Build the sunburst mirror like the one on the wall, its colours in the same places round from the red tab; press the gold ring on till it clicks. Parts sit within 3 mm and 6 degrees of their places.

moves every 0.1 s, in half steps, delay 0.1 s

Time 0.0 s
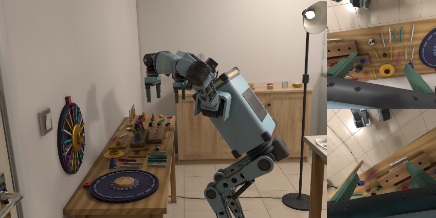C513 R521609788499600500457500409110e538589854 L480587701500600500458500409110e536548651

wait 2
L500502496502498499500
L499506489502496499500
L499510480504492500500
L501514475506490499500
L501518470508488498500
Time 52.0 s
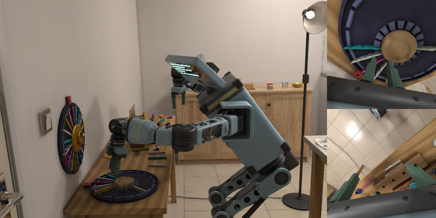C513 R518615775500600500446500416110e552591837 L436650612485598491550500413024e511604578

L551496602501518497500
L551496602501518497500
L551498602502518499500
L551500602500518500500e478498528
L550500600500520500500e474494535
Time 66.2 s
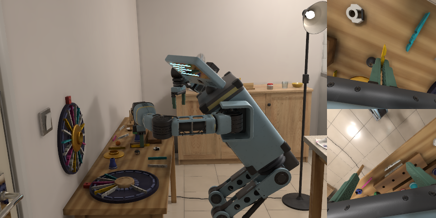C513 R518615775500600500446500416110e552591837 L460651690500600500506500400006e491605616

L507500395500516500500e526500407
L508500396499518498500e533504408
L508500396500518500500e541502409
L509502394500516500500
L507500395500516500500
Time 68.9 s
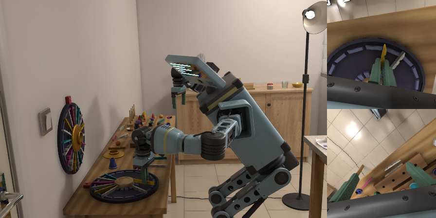C513 R518615775500600500446500416110e552590837 L468659590501600500457500410006e538607558

L496518502
L500516500
L500512500
hold
hold
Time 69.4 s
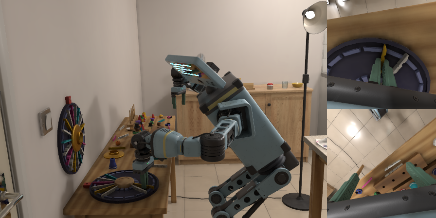C513 R518615775500600500446500416110e552590837 L467663590501600500457500410006e537608559

L500502500501500502510
L500502500501500502507
hold
hold
L498496501
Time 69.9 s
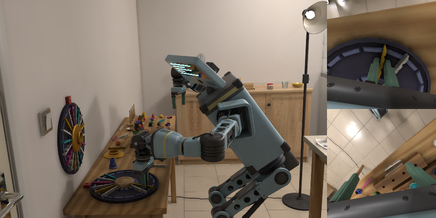C513 R518615775500600500446500416110e552591837 L467663591500600500457500410013e538608559

L500482500
L502464504500500500511
L508450525501498502500e496484502
L514446551502496504500e493482503
L522458574502492504500e489488505
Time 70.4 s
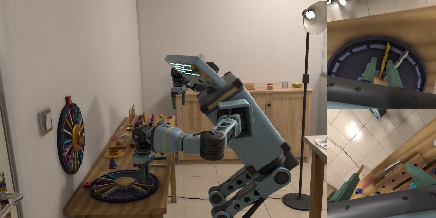C513 R518615775500600500446500416110e552590837 L469653596498600500458500409024e537606559

L527478589503490505500e484494508
L530490594503488507500
L530494594505486506500
L528498595506486508500
L528500595504486509500
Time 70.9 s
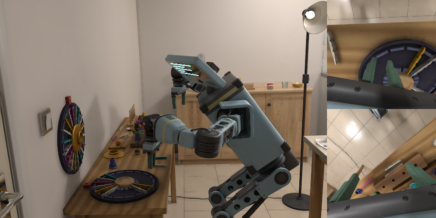C513 R518615775500600500446500416110e552590837 L476650621491600503469500405024e532605562

L530502594503486507500e458496527
L528504595503488507500
L527508593503488507500
L527516587503490505500
L517520563502494504500
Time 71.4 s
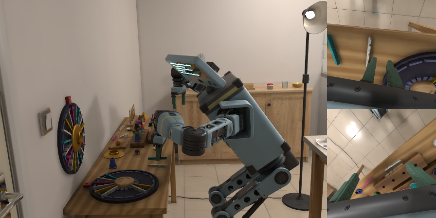C513 R518615775500600500446500416110e552590837 L483652646483599503480500402024e518606572

L507522537501496502500
L503514516
hold
L500500500
hold
L498504501
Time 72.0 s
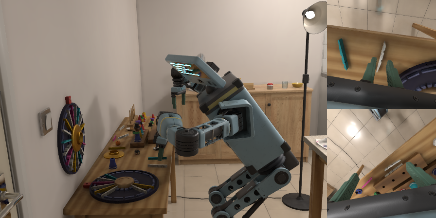C513 R518615775500600500446500416110e552590837 L484655651482598503482500402024e514608575

L496518500
L494534501497500499500e496508502
L494540501
L494538501
L496528500
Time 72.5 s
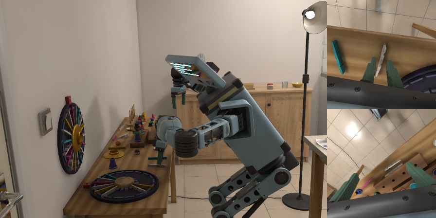C513 R518615775500600500446500416110e552590837 L483662651483598502482499402024e514611576

L498516501
hold
L500502500
L499500498500500500476
hold
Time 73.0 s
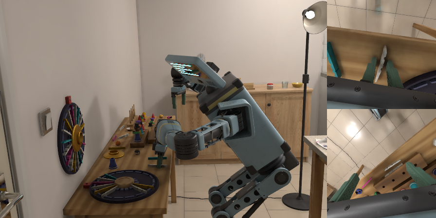C513 R518615775500600500446500416110e552590837 L483665652483598502482499402024e514612576

L500500500
hold
L500498500
L502484499
L502466495
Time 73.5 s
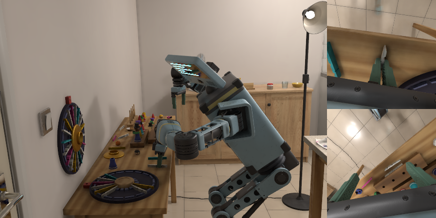C513 R518615775500600500446500416110e552590837 L483664651483598502482499402006e514611576

L498450472
L492444446500498500500
L485456423500496500500
L481476409500494500500
L478490404500494500500e568490452
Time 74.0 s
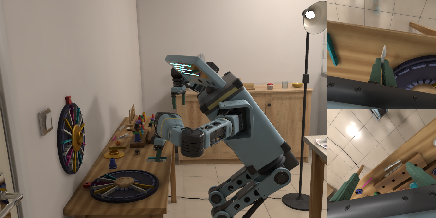C513 R518615775500600500446500416110e552590837 L481652638482598502484499401006e525606566

L475496403500496500500e568490456
L475500403500496500500
L475504403500494500500
L474508404
L474512410498496501500
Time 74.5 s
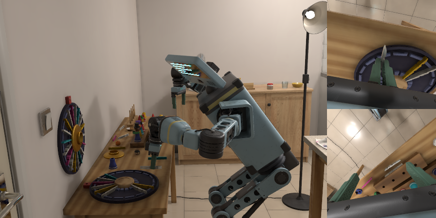C513 R518615775500600500446500416110e552590837 L474652612483599502488500401006e541605557

L481516434
L488518461
L494514483500498500500
hold
hold
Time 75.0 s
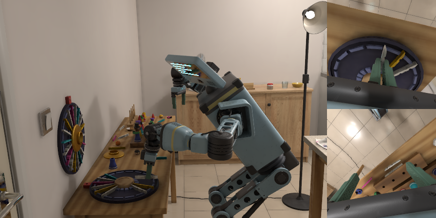C513 R518615775500600500446500416110e552590837 L471656599483599502490500400006e545606556

hold
hold
hold
L499498503
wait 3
L497510499
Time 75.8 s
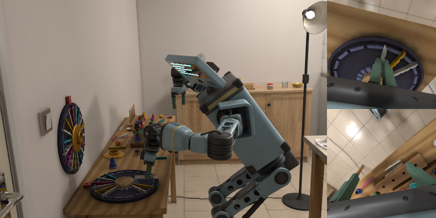C513 R518615775500600500446500416110e552590837 L471656600483599502490500400006e544606556

L496520497
L495524498
L496522500498500501500
L496518502
L500514500
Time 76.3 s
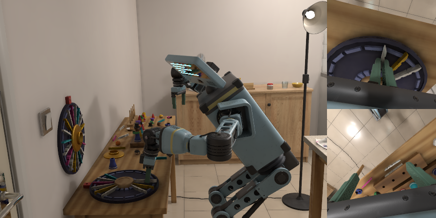C513 R518615775500600500446500416110e552590837 L470661599483598501490499400006e544607556

L502510499
L500508500
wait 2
L500500500
hold
L500500500500500500510
